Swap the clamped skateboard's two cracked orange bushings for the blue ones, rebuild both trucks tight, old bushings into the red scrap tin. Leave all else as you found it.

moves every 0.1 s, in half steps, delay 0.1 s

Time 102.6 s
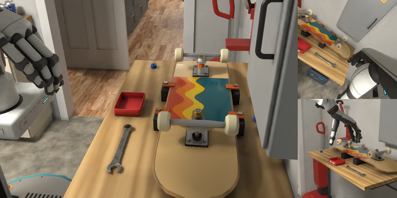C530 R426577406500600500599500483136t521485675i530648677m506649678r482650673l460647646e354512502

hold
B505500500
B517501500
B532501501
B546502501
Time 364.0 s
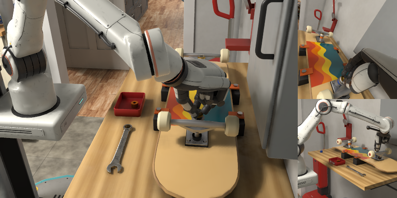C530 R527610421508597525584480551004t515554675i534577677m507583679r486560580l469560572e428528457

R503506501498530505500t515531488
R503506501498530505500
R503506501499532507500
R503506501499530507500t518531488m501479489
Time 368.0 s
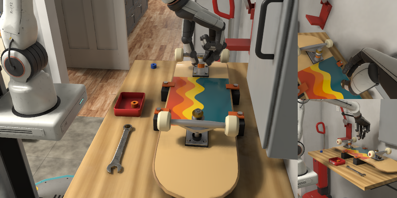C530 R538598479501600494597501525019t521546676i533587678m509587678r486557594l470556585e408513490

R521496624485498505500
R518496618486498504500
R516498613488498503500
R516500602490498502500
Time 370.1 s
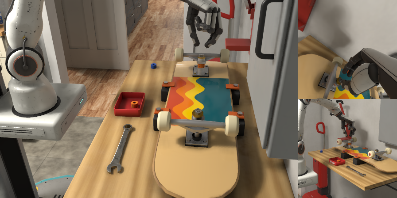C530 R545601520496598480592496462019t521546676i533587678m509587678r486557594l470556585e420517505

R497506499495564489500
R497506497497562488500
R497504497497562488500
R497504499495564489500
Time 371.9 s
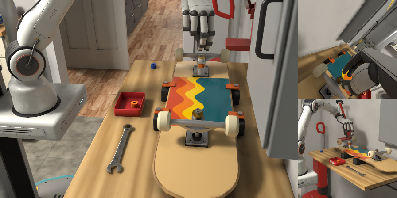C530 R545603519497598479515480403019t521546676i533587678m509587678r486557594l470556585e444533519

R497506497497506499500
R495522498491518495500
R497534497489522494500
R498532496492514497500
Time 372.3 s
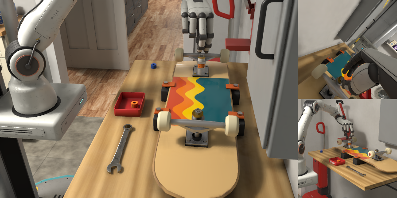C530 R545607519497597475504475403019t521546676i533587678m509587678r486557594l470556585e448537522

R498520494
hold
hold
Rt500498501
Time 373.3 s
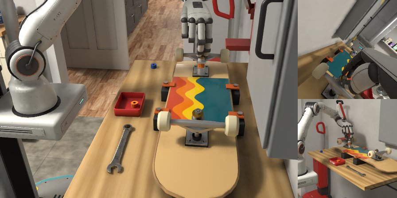C530 R545610518497596474502474403011t522549676i533580678m509582678r486557594l470556585e449538522

Rt502522493i498491496m500491495r500500496l501500496
R497500497501496502500t503529489i498487495m499486493r500500496l501501496
R497500497501492502500t503530489i498487495m499485493r500500496l501501496
R496502495501486502500t503530488i497487495m499483492r500500496
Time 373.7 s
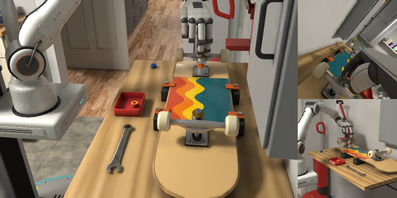C530 R545610518496596474505474404007t522552675i533578677m508583677r486557589l470556580e449538522

R496500495502478504500r500501496l501501497
R496500495502474506500t502528489m500484493r500501496l500501497
R496502495501472506500t501527490m500485493r500501496l500501497
R496502495501472506500t500525490i498488495m500487493r499501496l500501497
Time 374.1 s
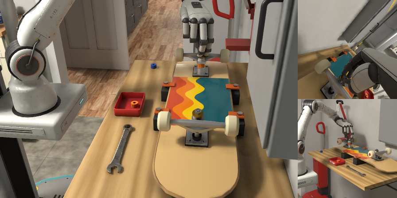C530 R545610518497596474521475405007t523552676i533579677m508581678r486558584l470558576e445534521

R498502494502470506500t500524491i498489496m500488494l500501497
R498500494502468506500t499523491m500489494r499502498
R498500494502468506500t499522492i498490497r500502498l500501498
R498502494502466506500t499521492
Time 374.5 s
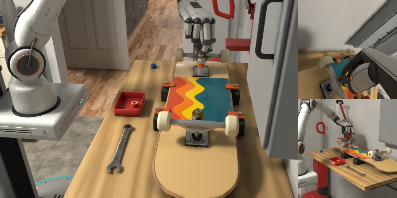C530 R544610518498597474545477414007t523552676i534579677m508581677r486560580l469559573e437527517

R498502494502464506500m500489495r500502499
R498502494503460507500t499520493i498491497m500490495
R498502494503456507500i498492497
R497502493504446509500t500519493
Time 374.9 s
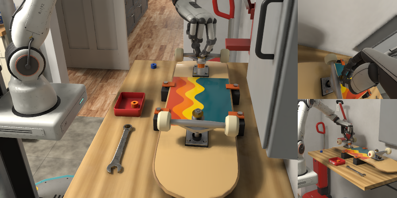C530 R544610518500597475570482431007t522552676i534578677m508582678r486561579l469560572e428521511

R497502493504434514500
R497502493505426515500
R497502493506428513500
R497502493506432513500t500520493m500489495
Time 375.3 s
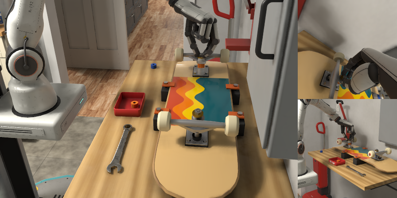C530 R544610518501597476594491468007t522552675i534578677m508582677r486561580l469560572e420517505

R497502493505444511500
R499502494504450509500t501520493i497491496
R498502494506454508500
R498502494506456508500
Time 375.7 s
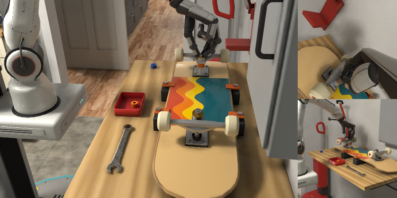C530 R544610518502598478600500509007t522552675i534579677m508582678r486561580l469560572e415515500

R499502494504458509500t501521493m500488494
R499502494504458509500t501522492i497490496m500487493
R500502496504458509500
R500502496505456511500
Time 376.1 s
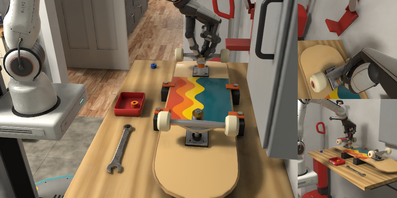C530 R544610517502598480590506543007t522552675i533579677m508582678r486561580l469560572e417515498

R500502496505452511500
R500500496505450511500t500523491i498489496m499486493
R500500496505466507500t500524491
hold
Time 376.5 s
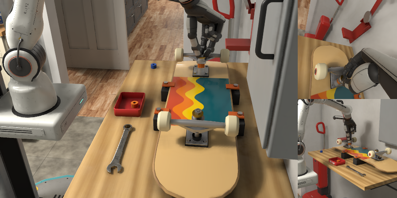C530 R544610517501598482573511568007t521552675i533579677m508582678r486561580l469560572e422517496

R499500498
R499500498501500502500
hold
hold
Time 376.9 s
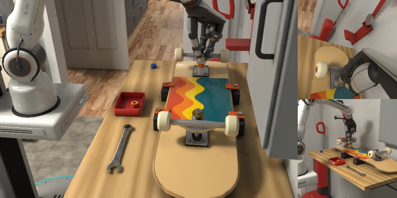C530 R544610517501599484571511570006t521553675i533579677m508582678r486561580l469560572e423517496

R499500498500504500500t502520493i498490497m500487494
R499500498499508498500t501509497i499496498m500494497
R499500498498512496500t500499500i500501500m500501500
R499500498498518496500i500502500
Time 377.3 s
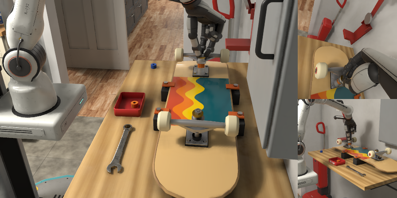C530 R544610517501599484573510567007t521552675i534579677m508582678r486561580l469560572e423517496

R499500498498530494500t500499500i500502500m500502500
R499500498497540493500t500498500i500502500m500503500
R497498499498544490500i500502500m500503500
R497498499498544490500i499501500
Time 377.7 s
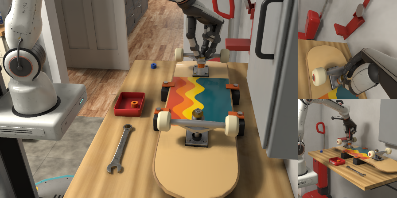C530 R544610517501598482590507544014t520549676i534583677m508585678r486561580l469560572e417515497

R496498500498542490500t501499500
R497498499496540491500
R497498499496542491500
R498498501496544491500r501500500l499500500
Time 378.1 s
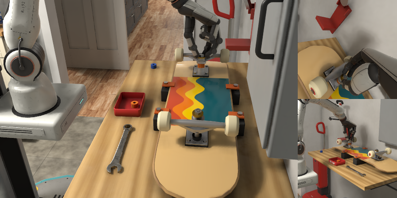C530 R544610517502598481598502518015t521548676i533584678m508586678r486561580l469560572e415515498

R496500502496546491500
R497500499495548489500t500501500
R497498499494556487500r499500500l501500500
R498498501496568486500
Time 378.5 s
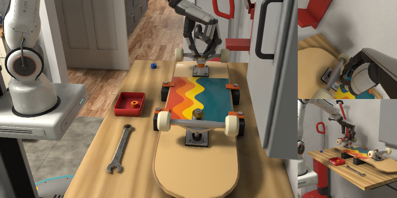C530 R544610517502598479598494483015t521548676i533584677m508586678r487561580l468560572e415515501

R500500500495576485500i501499499
R500500500495580485500
R498500501494582485500
R498500501494582485500
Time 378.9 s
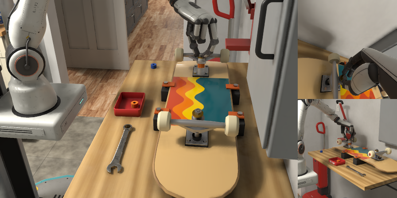C530 R544610518501597476567482428015t520548676i534583677m508586678r486561580l468560572e428521511

R500502500494582485500i499500501
R500502500496580486500
R498502501498566490500t501502499
R497502499498536496500
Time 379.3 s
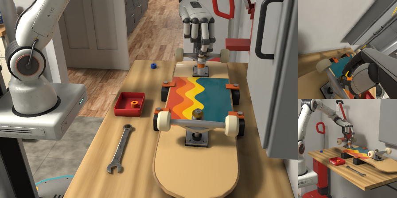C530 R545610518499597474521475405015t520548676i533583677m508586678r486561580l468560572e441530519

R495502498t501502499
hold
hold
hold
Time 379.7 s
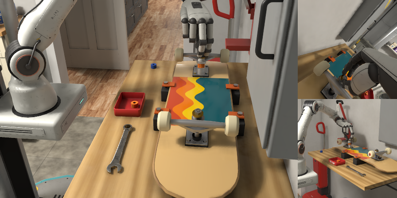C530 R545610518497596474512474404014t521549675i533583678m508586678r486561580l468560572e446535521

R497498499501496502500t500496501m501499500r500496514l502496512
R497498499501492502500t500495501i501497500m501496500l502496513
R497498497501488502500
R497498497500480504500t500497501m501496500
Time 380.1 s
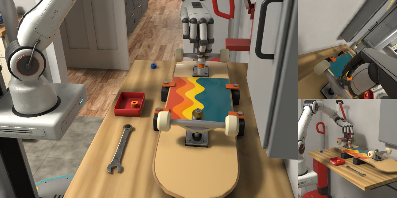C530 R545610518497597474516475405014t521547675i534581678m509584678r486557592l470555583e445534521

R497498497502456510500t500504500i499499500m500498499
R495498498504434514500t501509498i499497499m500497498r500500497l500500497
R494498496505422515500t500506499i499498499m500498499r500500496
R494500496505418515500l500501497
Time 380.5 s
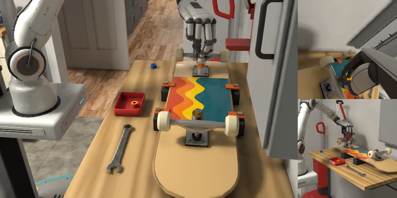C530 R545610518498597474558480421011t522548676i534580677m509582677r486557591l470556582e433524514

R496498495504420514500t499505499i499497499m500498499r500501498
R496498495506422513500t499506499i499496499m500497499r500501498l501501498
R496498495506424515500t499507499m500496499
R496500495506426515500t499508498i499495499m500495498
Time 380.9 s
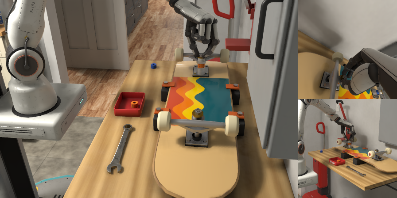C530 R544610518501597477594491467011t522549676i533580678m509582678r486558588l470557580e419516504

R496500495505436511500t499509497i499493498m500494497r500500499l500500499
R496500495504448509500
R498500494504454509500t500510497i499493498m499492497r500501498l500500499
R498500494506456508500
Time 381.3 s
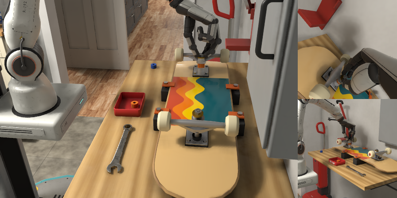C530 R544610518502598478600500508010t521550676i534579678m509582678r486558587l470557579e415515500

R498500494506458508500t501512497i498493498m499491497l500500499
R498500494504458509500
R498500494504458509500t501513496i498492497m500491496r499500498l501500498
R498500496504458509500t501514495i498491496l501501498
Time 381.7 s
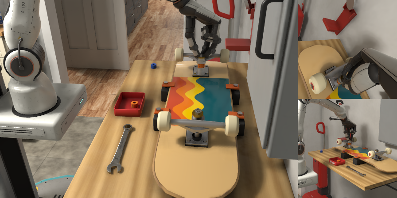C530 R544610517502598481592506539009t522550676i534580678m508581678r486559586l469557578e416515498

R498500496504454509500t501515495i498490496m500490495r500501498
R498500496505452511500t501516495r500501498l500501498
R498498496505456511500t501517495r500501498
R497498497503474507500t501518494i498490496m500489494r500501498
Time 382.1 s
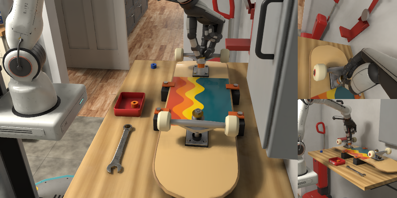C530 R545610517501598482573511567008t521550676i534579678m508581678r486560583l469558575e423517496

hold
R497498499t501519493i497489496m500488494r500501498l500501499
Rt501520493i497488496m500487494l500501498
Rt501515495i498492497m500491495l500500499
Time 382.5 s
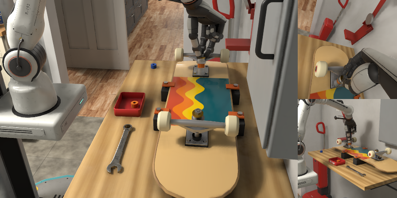C530 R545610517501599483571511570008t521551675i534579678m509582678r486561581l469559574e424517496

R497498499500504500500t500504499i500498499m500497499r500500501l500499501
R497498497499508498500t500499500i500501500m500501500
R497498499499512498500t501499500i500502500m500501500
R497498499500518496500t501498500i500502500m500502500
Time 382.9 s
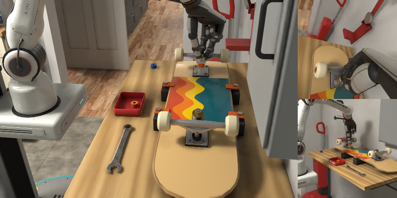C530 R544610517501599483575511566011t521549676i535580678m509583678r486560582l468558575e423517496

R497498499499530494500t501498500i500502500m500503500
R497498497499540492500t500498500i500502500
R496498500498544490500t500498500i499502500
R496498500496544491500t500501500
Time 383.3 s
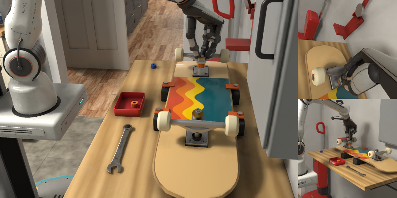C530 R544610517501598483588507546016t521547676i535583678m509586678r486560582l468558575e419516497

R496498500496542491500i500500499
R497498499496540491500
R497498499496540491500
R498498501496544491500
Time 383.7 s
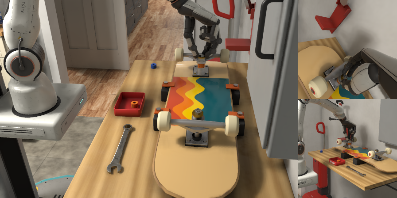C530 R544610517502598481599502517015t521548676i535584677m509586678r486560582l468558575e415515498

R498498501495548489500
R497498499495550489500
R497498499497556488500
R500500500496568486500i500501501m500501500r500499501l501500501
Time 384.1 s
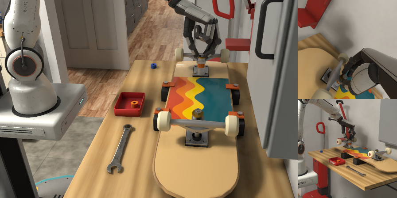C530 R544610518502598479596493475015t521548676i535584677m509586678r486560582l468558575e416515502

R500500500494576485500
R500500500494580485500
R500500500494578485500
R498500501494578485500
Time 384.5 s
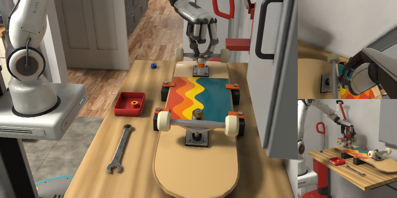C530 R544610518501597477571483431017t521547676i535585678m509587678r486560583l469558576e425519509

R498500501494580487500
R500502500494582487500
R500504500496562491500
R498504501498532496500
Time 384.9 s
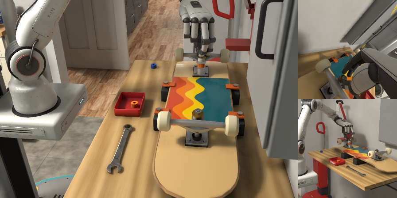C530 R545610518498597474516475405017t521548676i535585678m509587678r486560583l469558576e445534521

hold
hold
hold
hold
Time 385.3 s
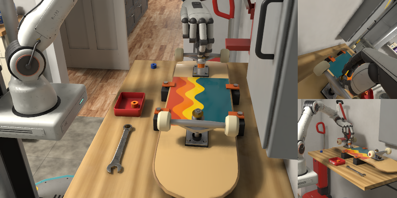C530 R545610518497596474512474404016t521548676i535585678m509587678r486560583l469558576e446535521

R497498497500496500500t500499501i499499500m500497499r500498511l501497509
R497498497501492502500t500503501i499495500m500494499
R497498497502488504500t500498501
R497498497502480504500t500501500i499500500m500501500
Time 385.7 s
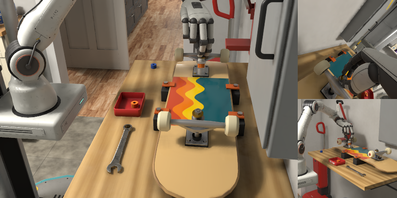C530 R545610518497597474516475405013t521548677i534582678m509583678r486557593l470555584e445534521

R497498497501456508500t501506498i499500499m500499499r500500499l500501499
R495498498502432514500t501508498i500498499m500498499r500500497l500501498
R494498496503422516500r500500496l501501497
R495498493504422514500t499507498m500497499
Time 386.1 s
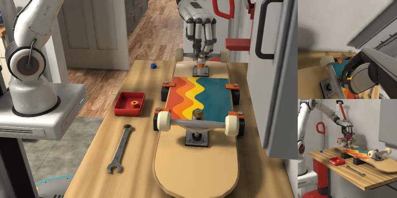C530 R545610518498597474558480421011t522549676i534581677m509583677r486558591l470556582e433524514

R495498493506418515500t499507498m500497499
R495500493506420515500r499500498l500500499
R496500495506422515500t499508498i499497499l500500499
R496500495506428513500
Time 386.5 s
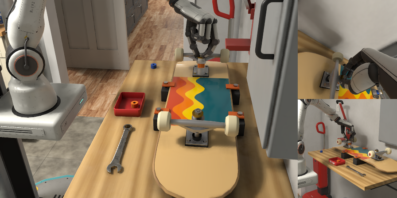C530 R544610518501597477594491467011t522550676i534581678m509583678r486557589l470556581e419516504

R498500494505436511500t499509498i499496499m500495498r500501499l500500499
R498500494504448509500
R498500494504454509500t499510497i499495498m499494497r500501498l501500498
R498500494504456509500t499511496i499494498m499493497
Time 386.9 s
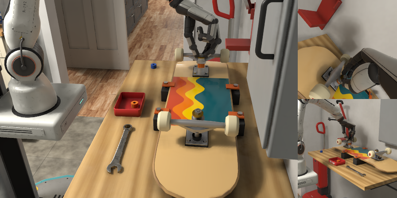C530 R544610518502598478600500508010t522551676i534581678m509583678r486558588l470556579e415515500

R498500496506458508500t500512496r500501498l501501498
R498500496506458508500t500512496i498493498m500492497
R498500496503458507500t500513496r500501498
R498500496504458509500t500514496i498493497m500491496l500500499
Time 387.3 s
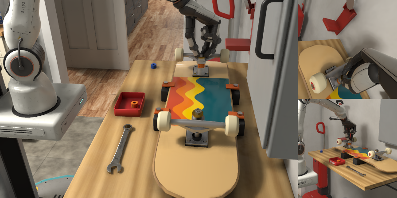C530 R544610517502598480592506539008t521551676i534580678m508582678r486559586l470557577e416515498

R498500496504454509500
R500500496505452511500t501516495i498491497m500490495r500500498l500500499
R499498498504456509500
R499498498505474507500t501517494i498490497r500501498l501501498
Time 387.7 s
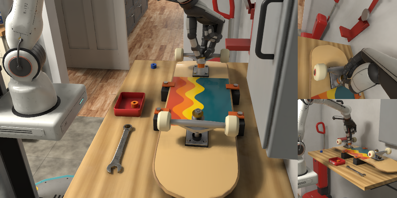C530 R544610517501598482576511564008t522552676i534580677m508582678r486559584l469557576e421516496

R499498498503492503500t501519494m500489495
Rt501520493i498490496r499501498l500501498
Rt500515495i498492497m500491496r499501497l500501498
Rt500510497i499495498m500494497r500501498
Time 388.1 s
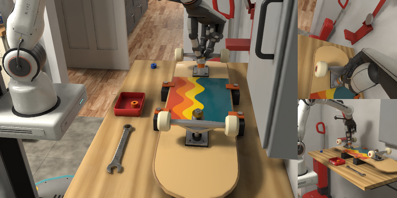C530 R544610517501599483571511570008t521551676i534580677m509582678r486560581l469559574e424517496

R497498499500504500500t500503499i500499499m500498499r500500501l501500501
R497498499499508498500t500499500i500501500m500501500
R497498499499512498500t500499500i500501500m500502500r500499502
R497498499500518496500t500498500i499502500m500502500
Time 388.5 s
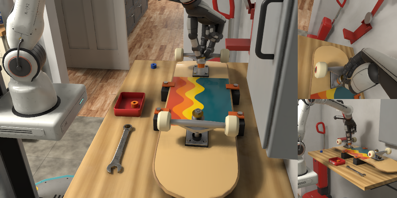C530 R544610517501599483574511567011t521550676i534581678m509583678r486560582l469559575e423517496

R497498499499530494500t500498500i500502500m500503500
R497498499499540492500t501497500i500503500m500503500
R497498499496544491500i500502500
R496498500496544491500t500499500
